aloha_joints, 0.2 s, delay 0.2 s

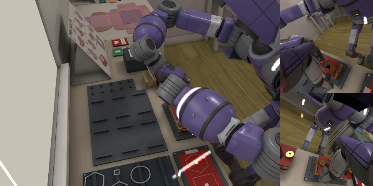R joints 144 32 -100 96 141 -94 -99, 417 -70 88, -2 1 -100, -96 30 2, 27, tips 16 18 108, 16 76 110, 7 43 73, -10 40 65. L joints 136 45 -89 107 132 -76 -63, 427 70 89, 0 -3 -100, 53 85 -3, 27, tips 16 -18 108, 16 -76 109, 6 -44 74, -10 -40 66. Torso joints 247. Base. Camera 666 669 717, -12 -77 -63, -98 21 -7
[2.378, 0.793, -1.547, 1.860, 2.304, -1.333, -1.104, 0.28, 0.016, -0.018, 0.108, 0.016, -0.076, 0.109, 0.006, -0.044, 0.074, -0.010, -0.040, 0.066, 2.513, 0.551, -1.744, 1.679, 2.470, -1.640, -1.732, 0.28, 0.016, 0.018, 0.108, 0.016, 0.076, 0.110, 0.007, 0.043, 0.073, -0.010, 0.040, 0.065, 0.247, 0.000, 0.000, 0.000]

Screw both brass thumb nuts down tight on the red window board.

[2.476, 0.911, -1.525, 1.739, 2.356, -1.440, -1.042, 0.48, 0.015, -0.005, 0.123, 0.015, -0.089, 0.124, 0.006, -0.044, 0.073, -0.010, -0.041, 0.065, 2.564, 0.764, -1.659, 1.659, 2.484, -1.583, -1.384, 0.48, 0.015, 0.005, 0.122, 0.015, 0.089, 0.124, 0.007, 0.044, 0.073, -0.010, 0.040, 0.065, 0.247, 0.000, 0.000, 0.000]
